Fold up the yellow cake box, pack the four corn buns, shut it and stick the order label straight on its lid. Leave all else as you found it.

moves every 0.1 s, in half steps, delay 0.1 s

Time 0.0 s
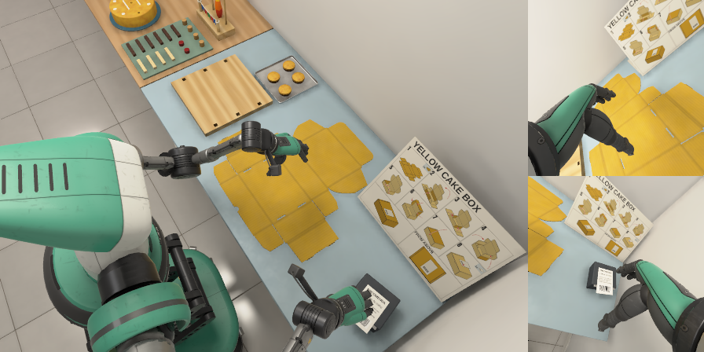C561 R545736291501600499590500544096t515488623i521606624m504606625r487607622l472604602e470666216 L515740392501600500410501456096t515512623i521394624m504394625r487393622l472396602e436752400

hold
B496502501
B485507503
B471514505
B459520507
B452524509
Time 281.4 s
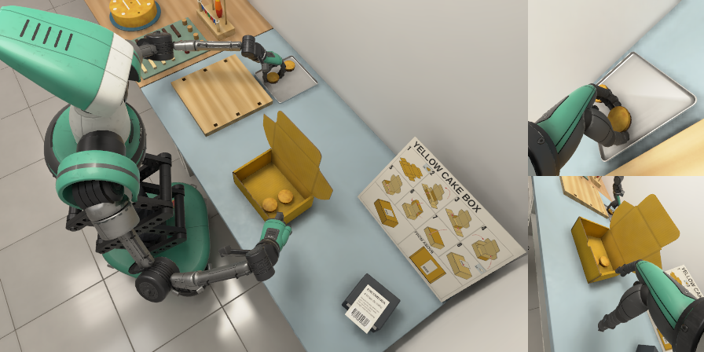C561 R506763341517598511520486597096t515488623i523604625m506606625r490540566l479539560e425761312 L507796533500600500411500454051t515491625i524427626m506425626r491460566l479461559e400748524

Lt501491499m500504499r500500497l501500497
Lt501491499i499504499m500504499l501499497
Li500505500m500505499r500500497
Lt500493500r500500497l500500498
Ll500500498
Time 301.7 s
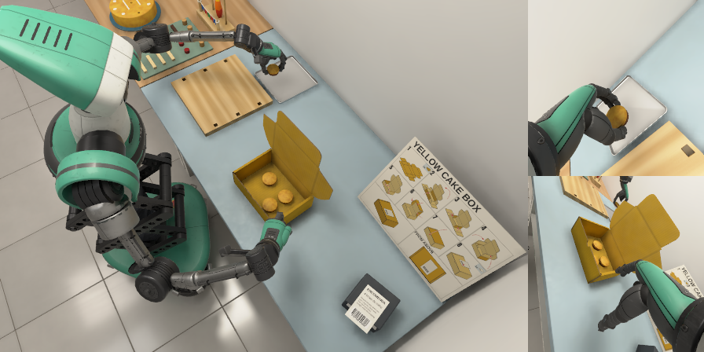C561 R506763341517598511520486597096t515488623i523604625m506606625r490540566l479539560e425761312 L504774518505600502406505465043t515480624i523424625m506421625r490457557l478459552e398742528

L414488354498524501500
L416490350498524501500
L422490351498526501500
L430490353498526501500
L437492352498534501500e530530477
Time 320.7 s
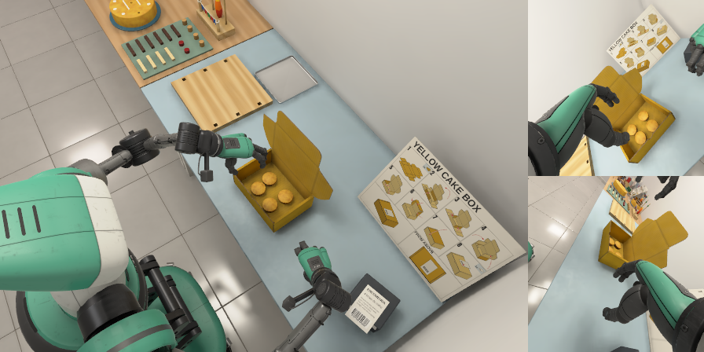C561 R528764323505599511467491594061t515511624i524588625m506587625r490540566l479539560e485760246 L487726385517598505406518472062t515492625i524415626m507414625r490460566l479461560e402741408

R465506603495490504500t500503500i500489500m500495500 L552460573500480497500
R464508599495488504500t500502500i500495500m500495500 L566472558498478504500
R466510595494488505500i500496500m500497500 L577478550496478508500
R465512591494490505500t500507499i500496499m500495499r500500499l500500499 L588484544494478512500
R467518587494488502500t500501500i500498500m500498500r500500499l501500500 L593488545494478512500
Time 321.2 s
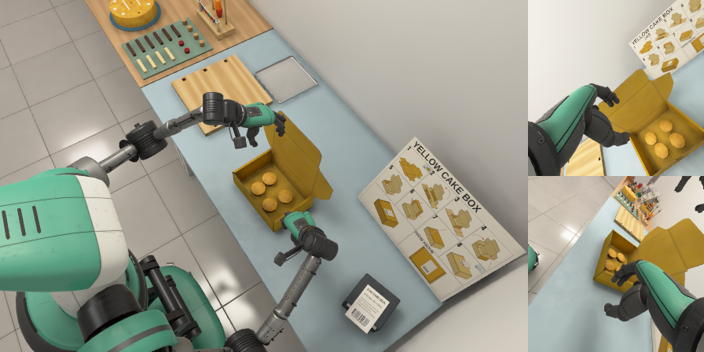C561 R520766348500600505459495591044t515517624i524576626m506576625r490540566l479539560e488757265 L502717403513599506412514455062t515492625i524415626m507414625r490460566l479461560e411730407

R470534580494480499500t500506499i500496499m500496499 L595492544495478514500
R473550570493472498500t500498500i500501500m500501500r500500501 L594494542496478511500
R480544547495476496500 L567496530498484507500
R491522522t500497501m500502501 L531498512501492502500
hold
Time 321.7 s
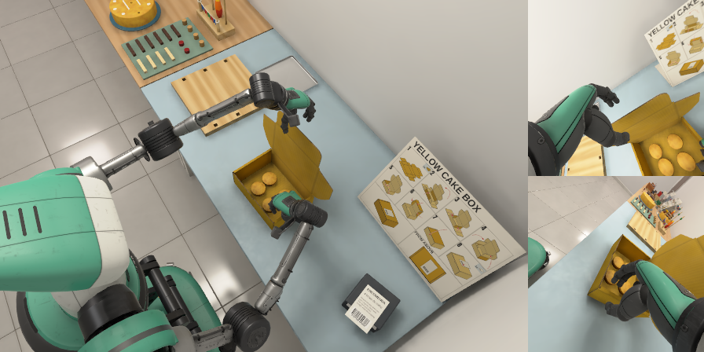C561 R513776364500600499444501583040t515519624i524574625m506575625r490540566l479539560e487753281 L522715413502600501420502441062t515492625i524415626m507414625r490460566l479461560e427712395

hold
L500500500
hold
hold
hold
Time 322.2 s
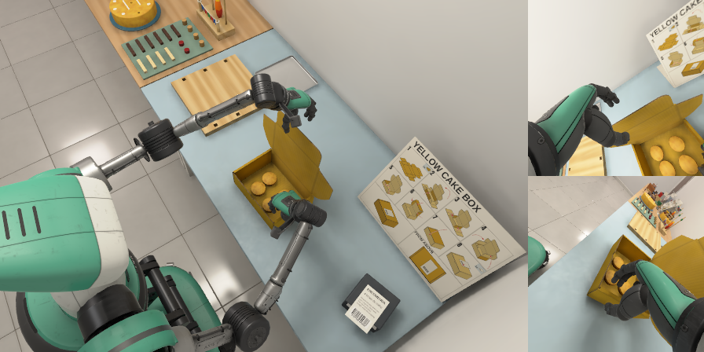C561 R513776364500600500444500583041t515519625i524575625m506575626r490540566l479539560e487753281 L522715413503600502420504440062t515492625i524415626m507414625r490460566l479461560e428711394

hold
L498498497
R500498500
hold
L500500500
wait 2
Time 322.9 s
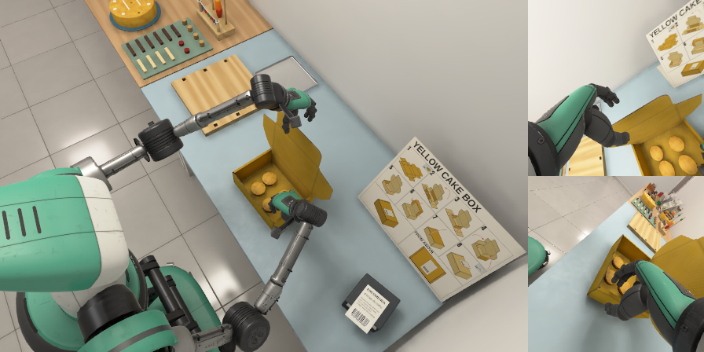C561 R513776364500600500444500583041t515519625i524575625m506575626r490540566l479539560e487753281 L522715412503600502420504440062t515492625i524415626m507414625r490460566l479461560e428712394

R500506500500498500500t500505500i500497501m500496500 L500510497t500497500i500503500m500504500
R500516500500496500500t500506500i500496501m500495500 L500522497t500496500i500505500m500505500
R500524500500494500500t500506500i500495500m500495500e504500495 L500530497t500496500m500505500
R500524500t500505500i500493500m500495500e504498492 L500530497t500496500i500505500m500505500
R502524499500498500500t500505500i500493500m500495500e502500493 L500530497t500496500i500505500m500505500
R500524500t500505500i500494500m500494500 L502528499t500496500i500505500m500505500
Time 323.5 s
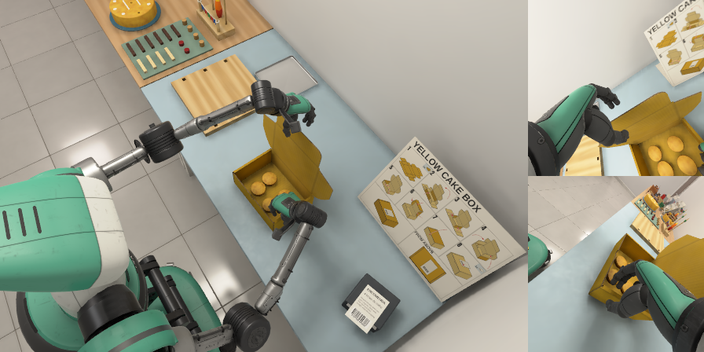C561 R513780364500600500441500581029t515525625i524569626m506569626r490540566l479539560e487753280 L522720412503600502420504440053t515487625i524420626m507420625r490460566l479461560e427715395

R500526500t500505500i500493500m500494500 L502528499t499496500i500505500m500505500
R500524500t500505500i500494500m500494500 L502526499t499496500i500506500m500505500
R500516500t500505500i500493500m500494500 L500518500t500496500i500506500m500505500
Rt500505500i500497500m500494500 L500508500503500498500t500495500i500506500m500505500
R500502500t500505499i500499499m500494499 L496504498509500486500t500495500i500506500m500505500e478526521
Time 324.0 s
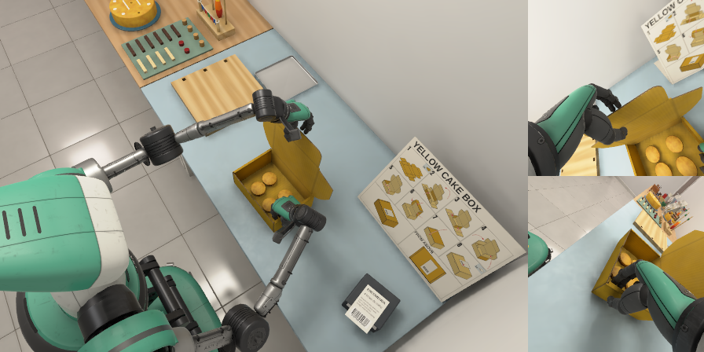C561 R513785364500600500441500581012t515533625i524560626m506560626r490540566l479539560e487754280 L523727412503600502420504440038t515481625i524429626m506428625r490460566l479461560e426720395

R499506498t500505499m500497499 L491508494518500474500t500495500i500506500m500505500
Rt500508498i499493498m500496498r500500499 L488510494523500468500t500495500i500506500m500505500
R500502500500498500500t502520492i498487496m499490495r500500497l500500498 L488506491523502468500t500494500i500506500m500505500
Rt504532484i496482493m499484491l500500497 L488504491523500468500t500494500i500506500m500505500
Rt505535482i496482492m499483491r500500497 L487506490523500468500t500494500i500506500m500505500
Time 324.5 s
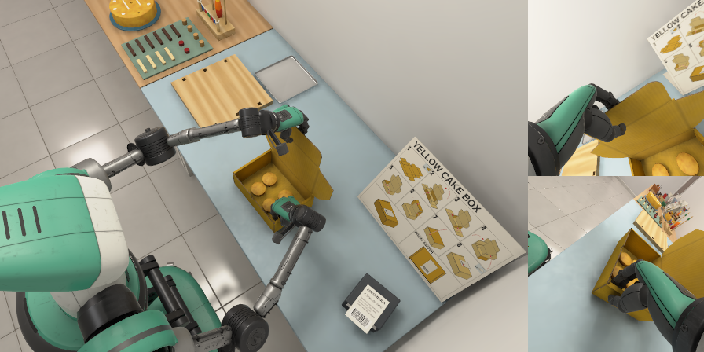C561 R513786364500600500441500580005t515537624i524556625m506557625r490540565l479539559e487755280 L521728411523596517423529443022t515474625i524438626m506436625r490460566l479461560e418730401

Ri496482492r500500497l501500497 L486508491522500466500t500495500i500506500m500505500
Rt505533483r500500497 L484510489522500466500t500494500i500507500m500505500
R500500500r500500497l501501498 L480512487525500466500t500494500i500506500m500505500
Ri499481492r500500497l500500498 L478514484525500466500t500499500i499502499m500505500
L475522484523500468500t500499499i499502498m500505500
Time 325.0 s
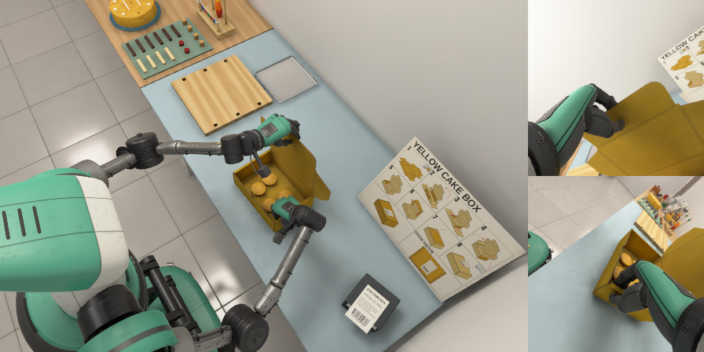C561 R513786364500600500440500580003t514538624i520556625m504556625r490540561l480539555e487755280 L519729409549580536436560452008t515467625i525445627m506444625r490460566l479461560e406742405

Rr500501497l500500498 L474530485523500468500t501489497i498510497m500502499e447542502
L475538486525500469500t503475491i496516494m499507495r500500498l501499498e449540498
L478544487523500470500t504464484i494521491m499512492r500500497l501500497e452540493
Rt506533483i502481491r499501499l500501499 L483552490520500473500t504463482i493524489m499513492r500500497l501500497e460540487
L490554493516500475500t504468484i494519491m497515491r500499497l501500497e466534485
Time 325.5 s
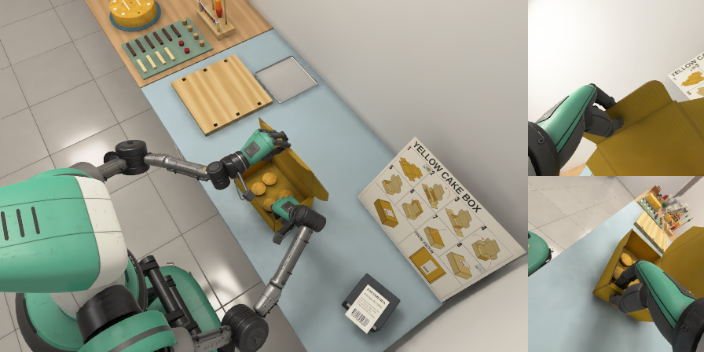C561 R513786364500600500440500580003t513538624i518556625m504556625r491541557l479540552e487754280 L512733404567554550456584468000t515461624i524448626m507448624r490460563l479461558e393753405

L499548498509500486500t504468483m497514492r500499497
Rr500502499l500501499 L505536504i493521490r500499497l500499498
Ll500500498
hold
Lr500499498l500499498
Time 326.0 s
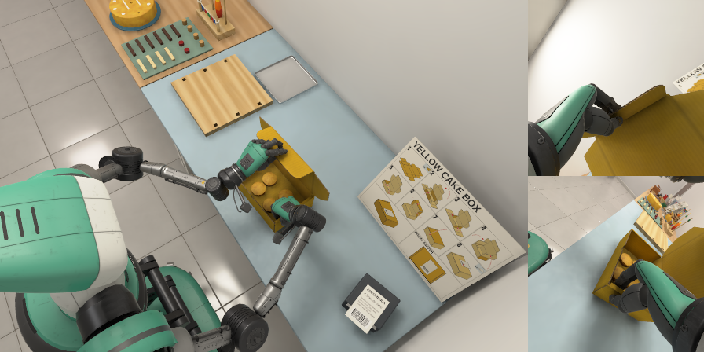C561 R513786364500600500440500580003t513538624i518556625m504556625r490543556l478541551e486754280 L511738402574541554468591475000t514460623i524448626m503447624r490459558l479460554e389757403

hold
hold
R504502502 Lt505468482r499499499l500499499
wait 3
Rt505533483i501480491m501484492 L502520506501498502500t502483493i498511496m502508496
L500526503502498499500t500500501i500501500m500501500
Rt504533483i500481492 L500536503t500501500i500499500m500499500
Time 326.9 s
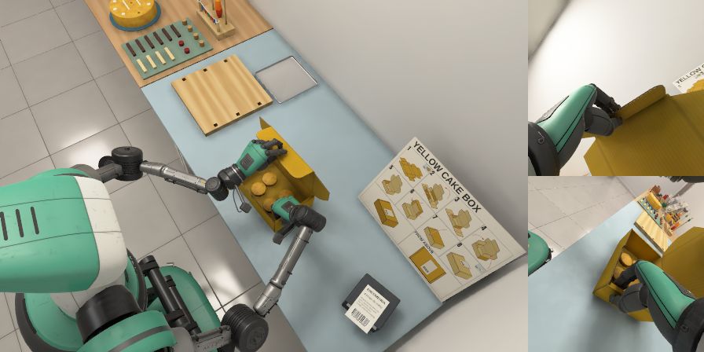C561 R513786364500600500440500580003t513538624i520556625m504556625r490543556l478541551e486754280 L510738402574540554468592476000t514460623i524448626m503447624r489458556l478458551e389757403

Ri497483493 L501540504t500501499i500498500m499498500
L502544506t500501499i500496500m499499499
L506548508t500501499i499498499m499500499
L510548510t500506500i498497497m500495499r500500503l501502502
L511548512t501512500i499492495m503490499r500501503l501502503
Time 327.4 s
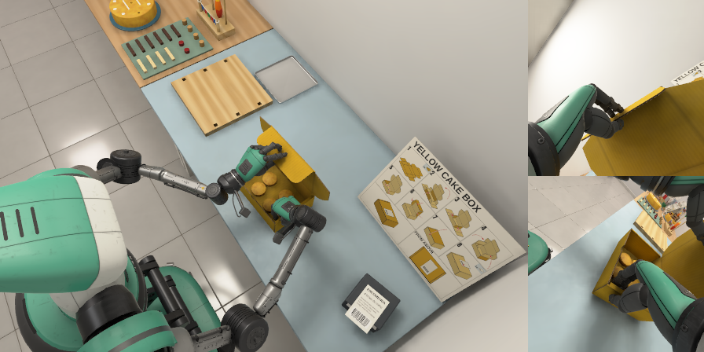C561 R514786364500600500440500580003t514538624i523556626m504556625r490543556l478541551e486754280 L510744402575538555470593477013t514466624i524439628m500438626r489458556l478458551e387760401

L511546512t501518499i499487493m506485497r500502507l501502506
L513540510498500504500t501516499i499481494m506486498
L509528508t500506500i499485497m505491498r500500503
L504514505t500499501i500492499m505498499r500500502l500500502
L493498498t500496501i501503503m503504500r500500502
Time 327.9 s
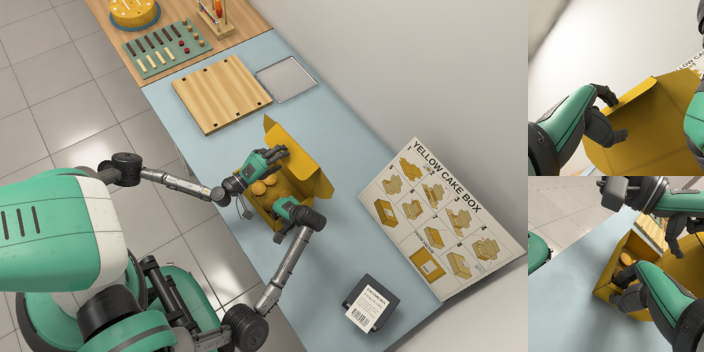C561 R514786365500600500440500580003t514538624i523556626m504556625r490543556l478541551e487754280 L512752403574539554469592477056t515486624i523416621m506413624r490460563l479461558e387761400

L487484492i501510504m502508500l500500502
L487472492i501511503m500509500r500500502e498492511
L492464496i500511502m500508500e504488512
L501460502i500509501m497504501
Rt504533483i496482491 L505460504i500507500m497503501
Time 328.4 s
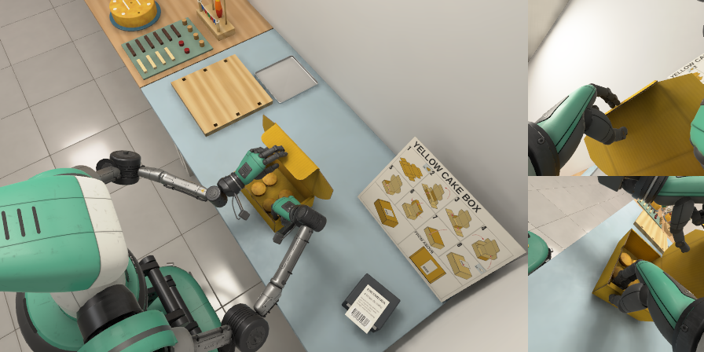C561 R514786365500600500440500580003t514538624i523556626m504556625r490543556l478541551e487754280 L509748401574539554468592477045t515482625i524422626m510421624r490460566l478461560e386760401

L505474504m497503501
hold
Ri503479490
Li499500500
hold
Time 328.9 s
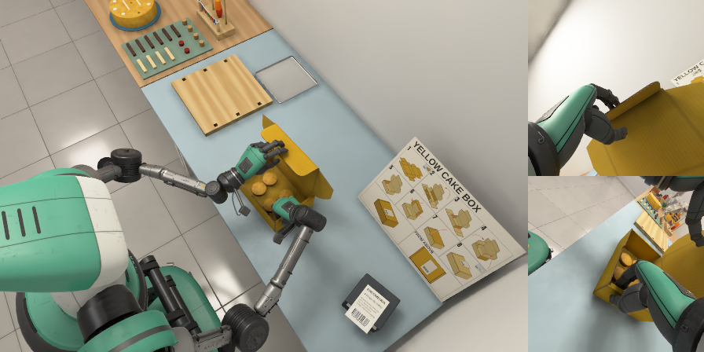C561 R514786364500600500440500580003t513537624i517556625m504556625r490543556l478541551e487754280 L509742402574540554468592476040t515481625i524428626m506425625r490460566l478461560e387759402

Ri500481491m501485492 Li500499499
Li500499499
L501502502
Rt504533483i501480490
L501502502i500500501
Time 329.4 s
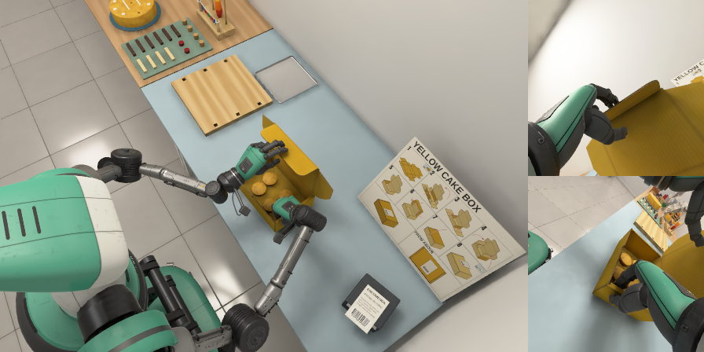C561 R514786365500600500440500580003t513537624i518556625m505556625r490543556l478541551e487754280 L510742402574540554468592476041t515481625i523426625m506425625r490460566l478461560e387759402

hold
Rt503533483i498482492
hold
R499500498500500500500t500517493i499491496m500492496 L483498490t500504500i500496499m501496500
R499498498t500499500i500499500m500499500 L454494472m501495500
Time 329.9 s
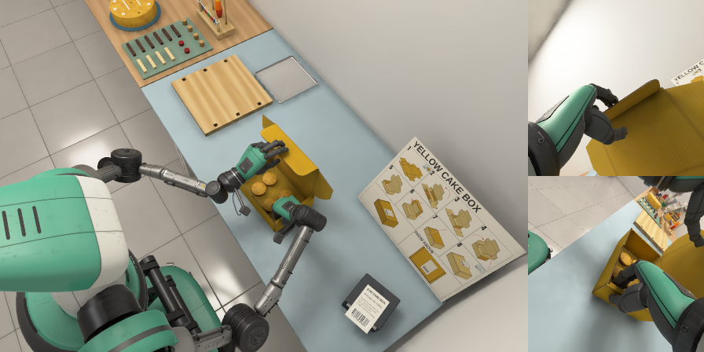C561 R514786365500600500440500580003t514537624i522556625m505556625r490543556l478541551e487754280 L510743402574540554468592476042t515482625i524425626m506425625r490460566l478461560e387759402

R499494498i500501500m500501500 L429496475500506507500i500496499e442490523
R499492498t500499500i500501500m500502500 L423504500504518522500i500499500m500499500
R500490500t500499500i500502500m500502500 L421512544509528536500m499501500
R500490500t500498499i500502499m500502499 L420520584511534544500
R500470500502502499500t500492500i500509500m500508500r500498504l500500502 L422512616513532548500i500502500
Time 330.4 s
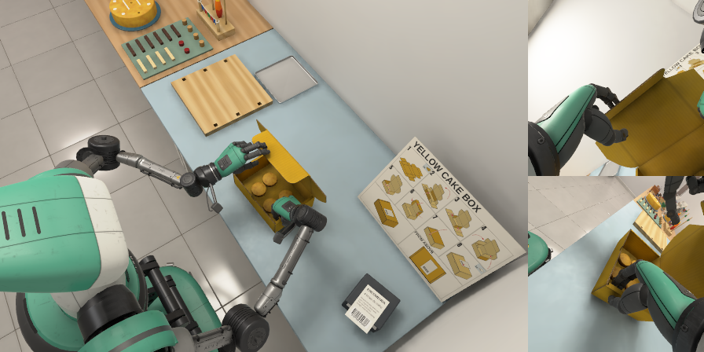C561 R514785364500600500440500580010t514534624i523558626m505559626r490543556l478541551e487754280 L492744403573550547450586485050t515485625i524419625m506421625r490460566l478461560e370752410

R500434500503504498500t501488500i500514500m500513500r500499503l500499503 L428496631520522547500i500503500
R509412486514516495500t501484500i501517500m500516500r500498507l501498506 L444482619513512538500
R523418463530532493500t501487500i501512500m501513500l500499504 L464480586494500525500i500504500
R537434445542546489500t500492500r500500504l500500503 L483482555470490510500i500501500
R543440443545550487500r500500502l500500502 L496484535453480500500i500499500
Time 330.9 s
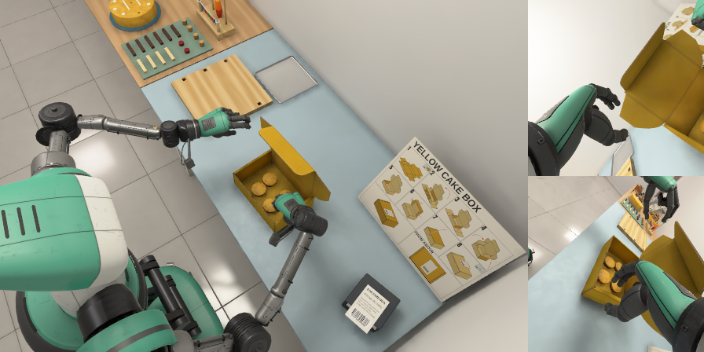C561 R517769361505599513453491588045t515517624i523577625m506577625r490541563l478540556e488755274 L478744429560569540426567496049t515485625i524422625m506421625r490460566l478461560e347724418

R547436455546550481500r500500502 L501488532441476494500e511490504
R547434473545550477500 L505490531437474492500
R548436487542550476500l500500501 L508492531437474492500
R544446499540548480500r500500501 L511494529437474492500
R542458506536548498500 L516496528437474492500
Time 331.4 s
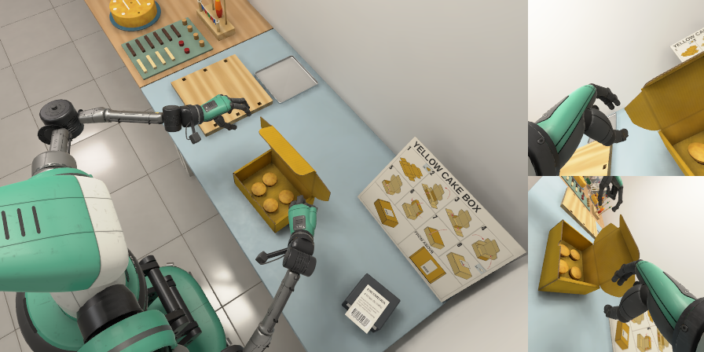C561 R529752354534585540488462592049t515515624i524578625m506579625r490541565l478540558e481765256 L478741436559580513435556449049t515485625i524421625m506421625r490460566l478461560e349722419

R537470510530544523500l501500501 L520496527437474492500
R535476514525542544500 L523498528438474491500
R534480515524540552500e488506564 L528498527438474491500
R531482515524538552500e491502562 L529500526437474492500
R531484515524538552500e503492540 L531500522437474492500
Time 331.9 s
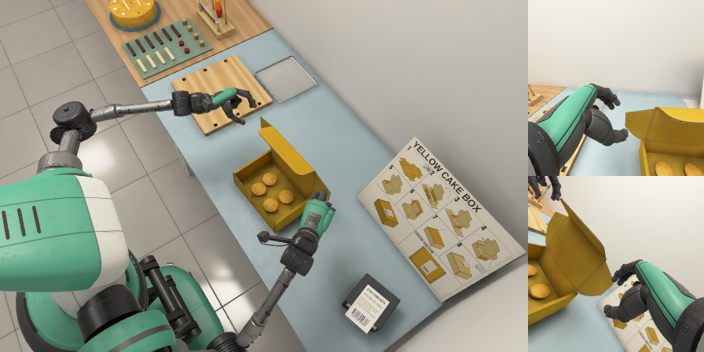C561 R538746357527584547534446577049t515515624i524578625m506579625r490541566l479540559e475769264 L484741441566574484454522414049t515485625i524421625m506421625r490460566l478461560e356726420

R528486514522538553500e516484521 L525500516451480494500
R527486512522538553500e519482516 L513500508
R524490512522538553500e520484513 L504500502494496499500
R521490514524540552500e518484511
R521492514524540552500e516482511
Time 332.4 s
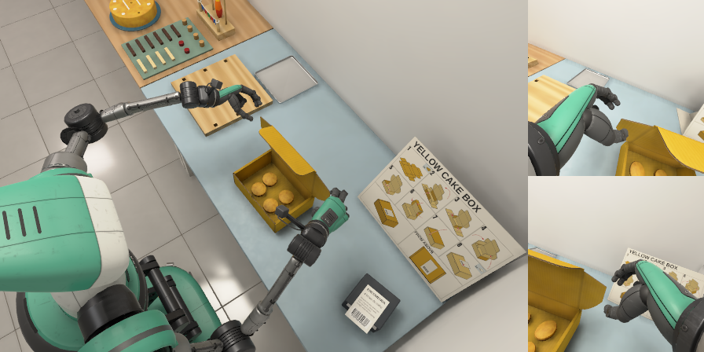C561 R544743361505581558578460549049t515515624i524578625m506579625r490541566l479540559e478766271 L489740444571565472465498406049t515485625i524421625m506421625r490460566l478461560e364729421

R516496515523538555500e516482511
R514496515523538555500e510486520
R509500516522538553500e509488518
R505500514518530541500e505492516
R500498507511516522500e502494509
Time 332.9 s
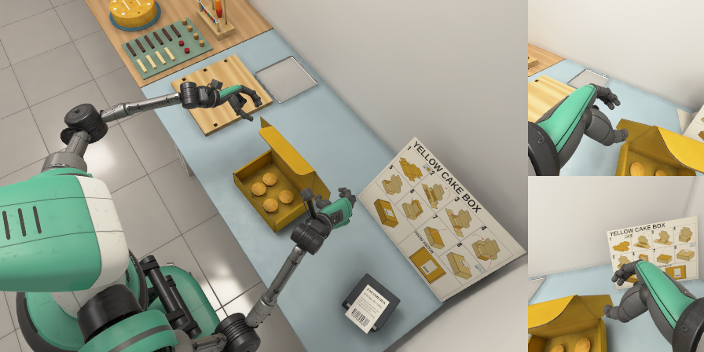C561 R547741366492567573599496514049t515515624i524578625m506579625r490541566l479540559e481762275 L489741444571565472465498406049t515485625i524421625m506421625r490460566l478461560e364729421

R500498500503506508500
hold
hold
hold
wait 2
L497496500
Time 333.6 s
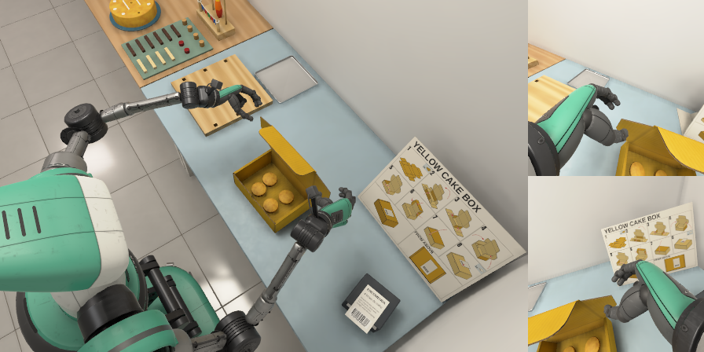C561 R547741366492565576600502509049t515515624i524578625m506579625r490541566l479540559e481761276 L489740444571565472465498406049t515485625i524421625m506421625r490460566l478461560e364729421

hold
L500498500
R497500500
hold
R498502501t500503500i500497500m500497500 L500502497t500497500i500503500m500503500
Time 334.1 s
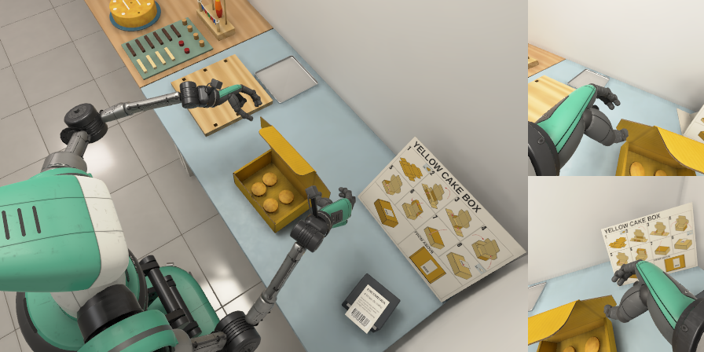C561 R547741366492565576600502509049t515515624i524578625m506579625r490541566l479540559e481762276 L489740444571565472465498406049t515485625i524421625m506421625r490460566l478461560e364728421

R494514512502500496500t500505500i500495500m500495500e499506488 L509514486502500496500t500495500i500505500m500505500
R488528524505500494500t500505500i500495500m500495500e497510480 L522528473505500494500t500495500i500505500m500505500
R484534529507500492500t500504500i500495500m500495500e490514483 L527534470507500492500t500495500i500505500m500505500
R486528528507500492500t500504500i500495500m500495500 L525530474505498494500t500496500i500505500m500505500
R490526523t500504500i500495500m500495500 L522526479t500496500i500504500m500505500
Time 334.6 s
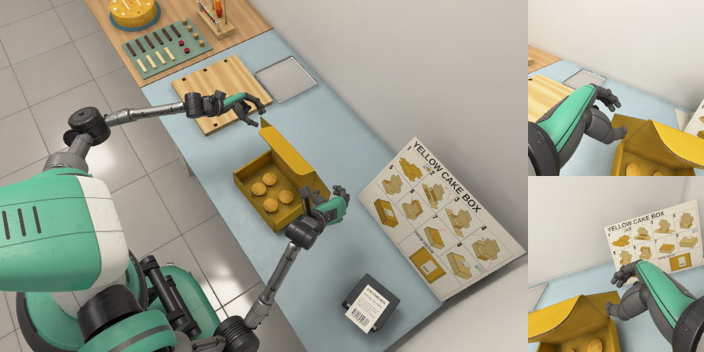C561 R545746371495563578600497509037t515520624i524572625m506572625r490541566l479540559e481763274 L493745440573563475465503406037t515480625i524428625m506428625r490460566l478461560e365731420

R492522523t500504500i500495500m500495500 L521522484t500495500i500505500m500505500
R498516521t500504500i500495500m500495500e500500507 L520518493t500495500i500505500m500505500
R500512520t500504500i500495500m500495500e507496502 L518514497t500495500i500505500m500505500
Rt500504500i500495500m500495500e506496498 L512508499t500495500i500505500m500505500
R500502503t500504500i500495500m500495500 Lt500495500i500505500m500505500
